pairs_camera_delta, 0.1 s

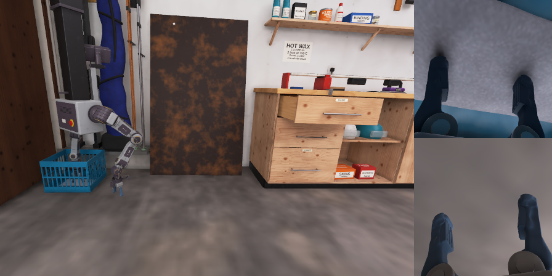R -659 405 1476, -4 97 24, 83 17 -53, 72. L -1160 390 1797, -4 97 24, 100 2 8, 71. Base. Camera 883, 4 -97 -24

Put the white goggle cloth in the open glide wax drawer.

R: position x=+0 y=+0 z=+0 | L: position x=+0 y=+0 z=+2 rotation rx=+0.1 ry=+0.0 rz=+0.0 grip=-9 | base forward=+0 left=+0 turn_left=+0.0
